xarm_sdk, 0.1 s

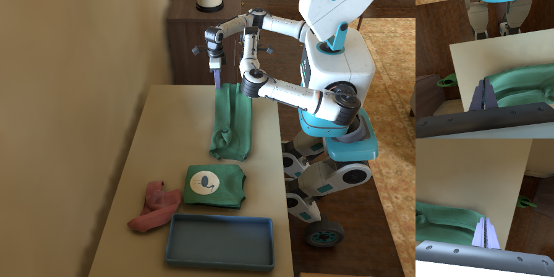R 499 -136 834, -4 0 -100, 1 -100 0, 4. L 356 -137 836, 0 0 -100, 0 100 0, 5. Base. Camera 394 1130 1790, 9 -69 -72, -100 -9 -5
right.set_servo_cartesian([498.5, -135.6, 834.1, 180.0, 2.4, 0.3])
right.set_gripper_position(27)
left.set_servo_cartesian([356.5, -136.8, 835.9, 179.9, 0.0, -179.7])
left.set_gripper_position(30)
base.move(0.0, 0.0, 0.0)

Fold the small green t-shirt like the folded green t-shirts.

right.set_servo_cartesian([499.2, -136.2, 840.1, 179.2, 2.4, 0.3])
right.set_gripper_position(0)
left.set_servo_cartesian([357.2, -137.3, 841.9, 180.6, -0.1, -179.7])
left.set_gripper_position(15)
base.move(-0.1, 0.0, 0.0)
